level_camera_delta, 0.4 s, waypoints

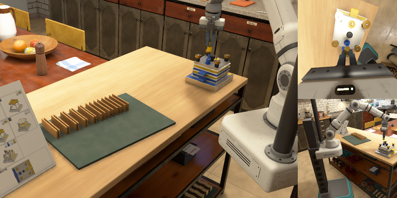R 321 563 1619, 4 100 0, 95 -4 -31, 11. Base. Camera 775, 3 48 88, 100 -5 0

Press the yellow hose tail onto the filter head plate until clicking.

R552529567501500506489
